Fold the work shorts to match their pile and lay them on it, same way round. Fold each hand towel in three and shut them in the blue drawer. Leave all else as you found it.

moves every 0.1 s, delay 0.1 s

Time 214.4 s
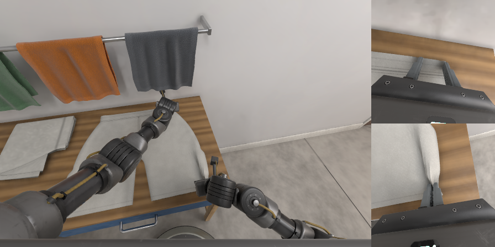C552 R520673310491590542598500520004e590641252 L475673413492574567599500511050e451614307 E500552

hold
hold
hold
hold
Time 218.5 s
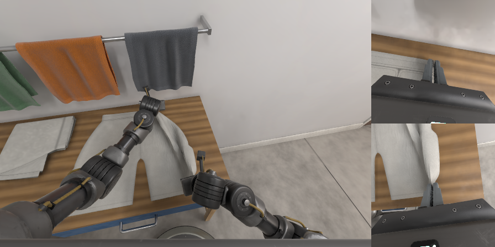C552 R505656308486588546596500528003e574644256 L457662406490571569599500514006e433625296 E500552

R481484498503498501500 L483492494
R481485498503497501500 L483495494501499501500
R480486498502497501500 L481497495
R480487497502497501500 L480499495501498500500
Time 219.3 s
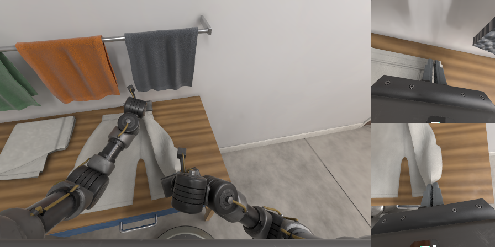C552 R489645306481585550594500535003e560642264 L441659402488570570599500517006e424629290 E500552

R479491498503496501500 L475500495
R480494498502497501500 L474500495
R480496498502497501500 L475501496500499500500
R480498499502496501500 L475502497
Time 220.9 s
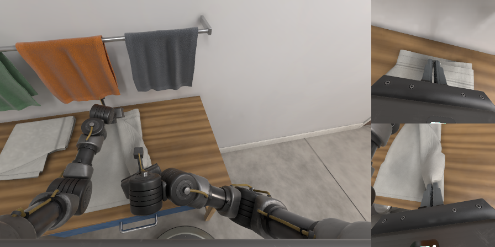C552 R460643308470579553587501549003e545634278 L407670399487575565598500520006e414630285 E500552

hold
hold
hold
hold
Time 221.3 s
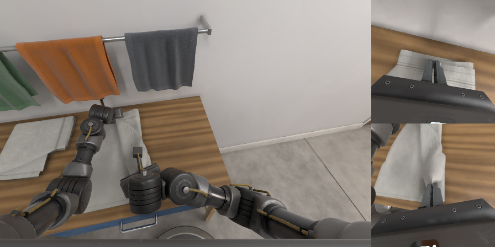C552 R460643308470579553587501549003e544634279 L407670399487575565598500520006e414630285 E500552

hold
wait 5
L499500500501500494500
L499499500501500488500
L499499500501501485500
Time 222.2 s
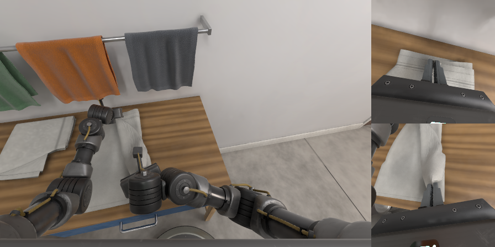C552 R460643308470579553587501549003e544634278 L407670399492575566598493520006e416631285 E500552

L499498500500501485500
L498498500500501485500
L498498500501501485500
L499498500501501485500
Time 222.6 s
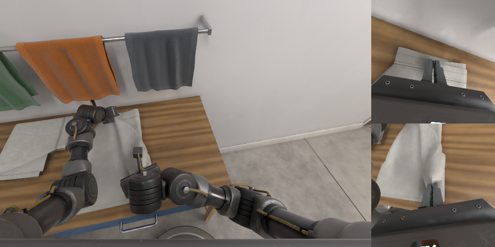C552 R460643308470579553587501549003e544634278 L406670399509575566594472518006e418629288 E500552

L499497500501501485500
L499496499501501485500
L499497499501501484490
L499497500500501484500
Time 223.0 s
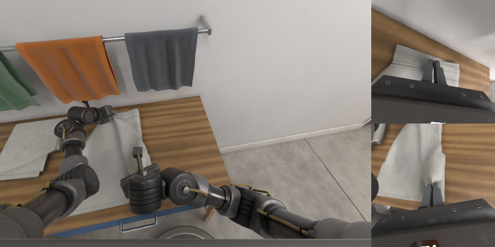C552 R460643308470579553587501549003e544634278 L406669398525570567587453517006e418626293 E500552

L498496500500501485500
L498496500501501485500
L498496499501501486505
L498496499501501490500
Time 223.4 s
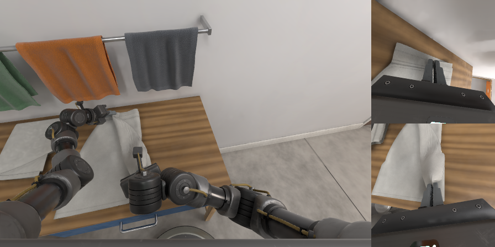C552 R460643308470579553587501549003e545634278 L406667398540562567575436515008e412621297 E500552

L497497499500500496512
L498498499
L498498499500500500510
L497498498
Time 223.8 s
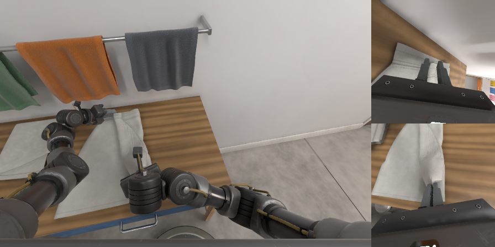C552 R460643308470579553587501549003e544634278 L404666398542561567573433515030e410620298 E500552

L495498498
L489498497
L483498495
L480497493
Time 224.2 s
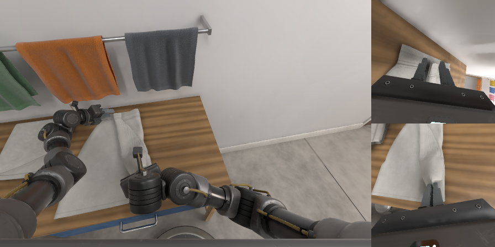C552 R460643308470579553587501549003e544634278 L400665397542561567573433515030e407619297 E500552

L480498492
L480497492
L481496492
L481495491
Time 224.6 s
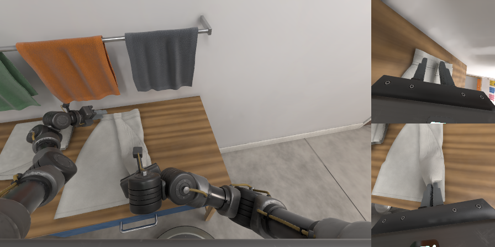C552 R460643308470579553587501549003e545634278 L392664394542561567573433515030e401617297 E500552

L481494491
L481494490
L482493489499500501503
L479490484498500507500
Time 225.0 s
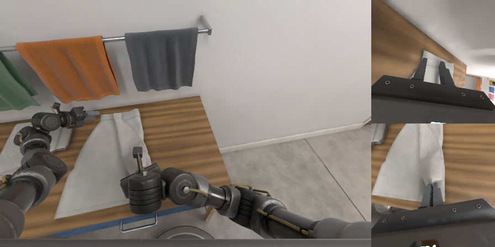C552 R460643308470579553587501549003e545634278 L385662390542561567573433515033e396616295 E500552

L477488480498500513503
L476487477497500516500
L476486475497500516503
L475487473497500516500
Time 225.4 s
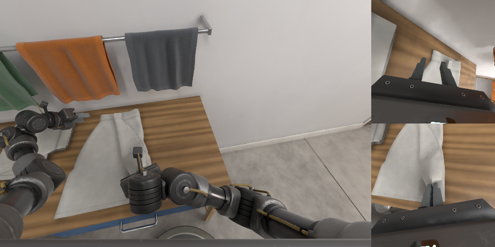C552 R460643308470579553587501549003e544634278 L375657381529570565584449517039e396619291 E500552

L473487471496500516500e490506485
L472487470496498515500e472503471
L472486468496497515505e458500458
L474487465496496514500e454496452
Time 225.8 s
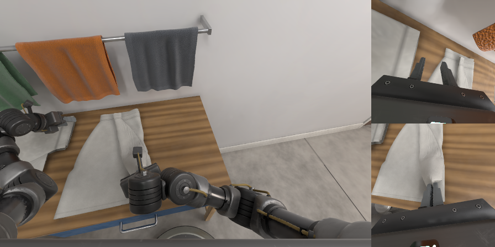C552 R460643308470579553587501549003e544634278 L364651369511578561593470522044e387621279 E500552

L475487463496495512503e458493455
L475487461496494512500e461489456
L475487460496493512503e464485457
L474486457496493513500e463479455
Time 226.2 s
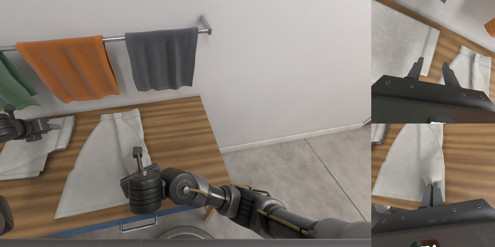C552 R460643308470579553587501549003e545634278 L354646354491582557594488531050e371617262 E500552

L475487458496494512500e463474456
L484491472498497508500e475480471
hold
hold
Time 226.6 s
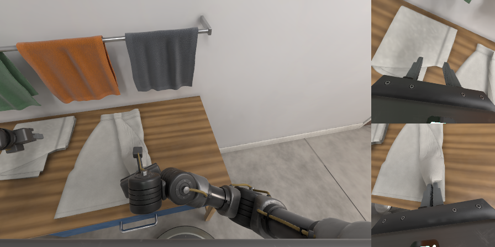C552 R460642309470579553587500549003e545634279 L347642342479582554593500536050e361610250 E500552

hold
L500500500
hold
hold
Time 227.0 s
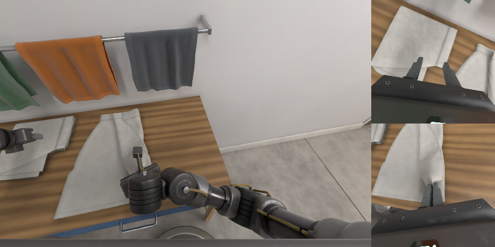C552 R460642308470579553587501549003e544634278 L347642342479582554593500536050e361610250 E500552

hold
hold
R501500500 B500500501
L500500499500499500500 B500500503
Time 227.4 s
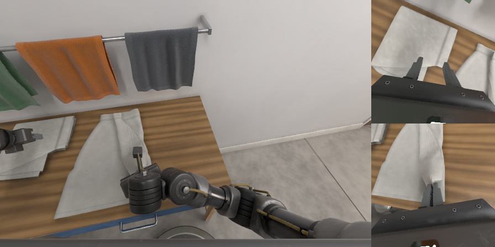C552 R460643308470579553587501549003e545634278 L347642342479582554593500536050e361610249 E500552

R502500500 L498500497 B500500505
R502499501 L497500495500499500500 B500500507
R503499501500501500500 L496499494500499500500 B500500509
R504499501 L495499494 B500500512
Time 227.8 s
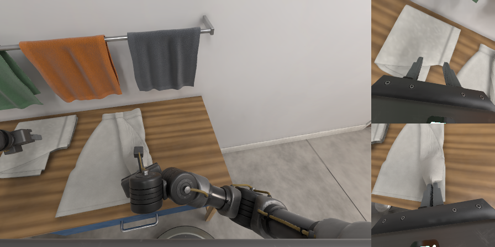C552 R461642309470579553587501549003e545634278 L346642341478582554593500537050e361610248 E500552

R506500502501502500500 L495500494500499500500 B500500514
R507500503501502500500 L495500494 B500500516
R508500503500503500500 L496500495500499500500 B500500517
R510500503499503500500 L497499495 B500500519
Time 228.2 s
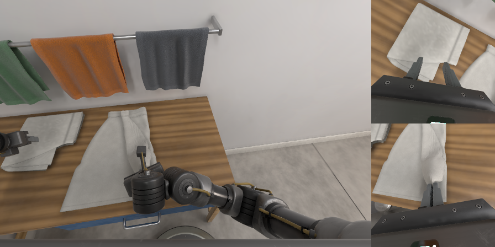C552 R463642310472579555589500546003e547634279 L344642338478582553592500538050e361610246 E500552

R511500504500503500500 L497500495500499500500 B500500520
R512500504500504500500 L497499495500499500500 B500500522
R513500505500504500500 L497500496500499500500 B500500523
R514500504500504500500 L498499497 B500500523
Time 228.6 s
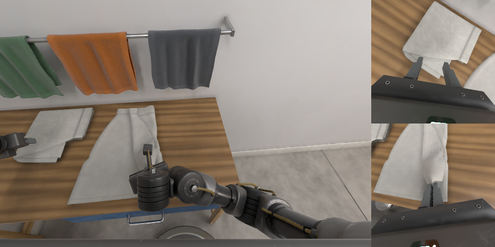C552 R468643311475579556591501541003e550635279 L343642337477582553592500540050e360610245 E500552

R515500505501504500500 L498500497500499500500 B500500524
R516499505500505500500 B500500525
R516499504500505500500 L499500498 B500500526
R516500503500505499500 L499500498 B500500525
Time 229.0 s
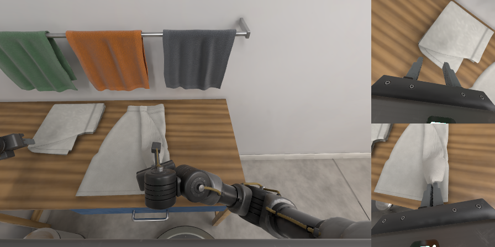C552 R474642313478579557594501535003e553635279 L342642336477582553591500540050e360610244 E500552

R517500504500505499500 B500500525
R517500504500505500500 B500500525
R518500504500505500500 B500500525
R517500503500505500500 B500500524
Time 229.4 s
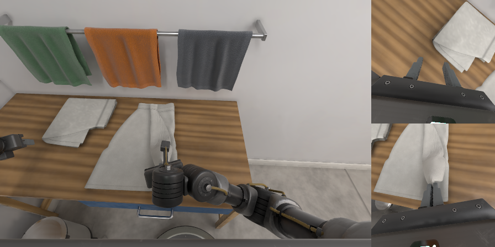C552 R481643315483579559596500528003e558636280 L342643335477582553591500540050e360610243 E500552

R516499503500505500500 L501499501 B500500523
R517500502500505500500 L502499502 B500500522
R517500503500505500500 L502499503 B500500521
R515500502500504500500 L503500503 B500500519
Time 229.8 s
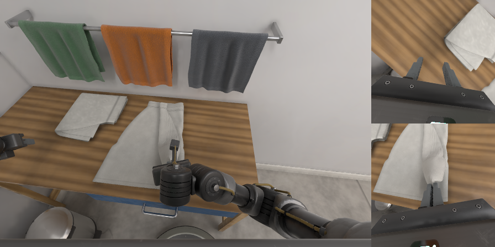C552 R488642316487579560598500521003e562636279 L343642336477582553591500540050e360610244 E500552

R515500502501504500500 L503500503500501500500 B500500518
R514500501500504500500 L503500503 B500500516
R513499500500504500500 L503500504 B500500515
R511500500500503500500 L503500504500501500500 B500500512
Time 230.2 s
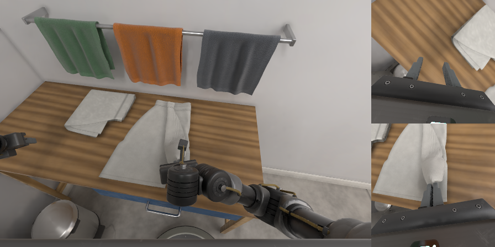C552 R493642317490579560599500516003e565636279 L344642338477582553592500540050e360610245 E500552

R510500500500503500500 L504500505 B500500510
R509500501500502500500 L505499506 B500500508
R508500500500502500500 L505499506500501500500 B500500506
R506500500 L504500505 B500500504
